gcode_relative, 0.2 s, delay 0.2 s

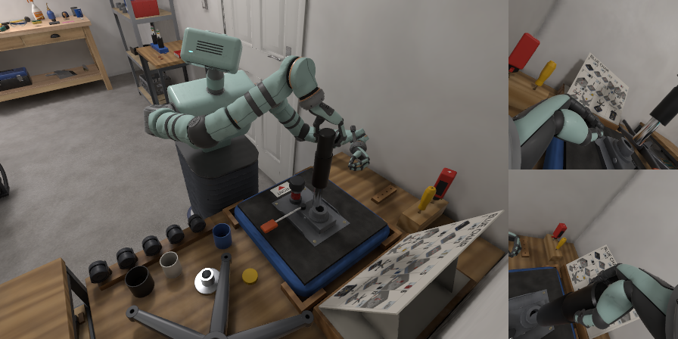R 589 132 423, 0 -1 -100, 82 57 -1, 37, tips 13 12 105, 19 61 105, 4 62 105. L 515 361 186, 16 -98 -9, -99 -17 0, 0, tips 12 -35 104, 18 -42 105, 4 -41 105. Base. Camera 1040 -335 839, -68 36 -64, 49 87 -3

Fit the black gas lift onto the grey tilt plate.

T1 G91 G1 X0.6 Y5.6 Z-1.9 A0.1 B0.1 C0.0 S22.1
